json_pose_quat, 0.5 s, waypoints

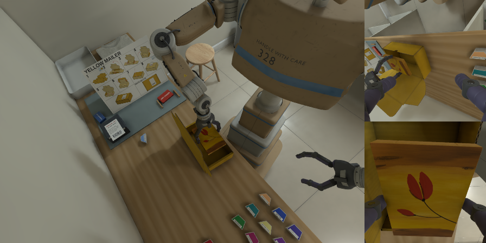R 353 -128 114, 9 24 -97, -94 35 0, 96, tips 0 -58 146, 0 55 147. L 293 252 231, 14 -70 -70, 49 67 -57, 80, tips 0 49 147, 0 -48 147. Base. Camera 653 83 950, -30 -38 -88, -64 76 -11
{"right": {"position": [0.353, -0.128, 0.114], "rotation": [0.106, -0.565, 0.814, 0.075], "gripper": 0.096, "thumb": [0.000, -0.058, 0.146], "index": [0.000, 0.055, 0.147]}, "left": {"position": [0.293, 0.252, 0.231], "rotation": [0.159, 0.208, 0.898, -0.352], "gripper": 0.080, "thumb": [0.000, 0.049, 0.147], "index": [0.000, -0.048, 0.147]}, "base": [0.000, 0.000, 0.000]}

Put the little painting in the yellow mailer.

{"right": {"position": [0.369, -0.133, 0.094], "rotation": [0.109, -0.569, 0.812, 0.073], "gripper": 0.081, "thumb": [0.000, -0.041, 0.146], "index": [0.000, 0.030, 0.146]}, "left": {"thumb": [0.000, 0.048, 0.147]}}
